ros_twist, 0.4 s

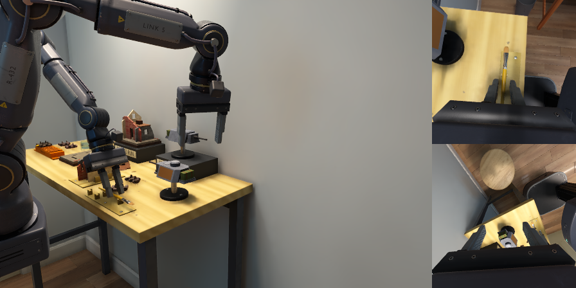R 418 -440 224, 8 19 -98, -91 41 1, 80. L 347 -160 34, 0 -42 -91, -100 0 1, 24. Base. Camera -90 -959 389, 71 66 -24, 68 -73 1

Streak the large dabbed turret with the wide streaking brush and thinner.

right_twist: {linear: {x: 0.000, y: 0.000, z: 0.000}, angular: {x: 0.00, y: 0.00, z: 0.00}}
right_gripper: {position: 0.080}
left_twist: {linear: {x: 0.000, y: -0.001, z: -0.024}, angular: {x: 0.00, y: 0.00, z: 0.00}}
left_gripper: {position: 0.000}
cmd_vel: {linear: {x: 0.000, y: 0.000}, angular: {z: 0.000}}
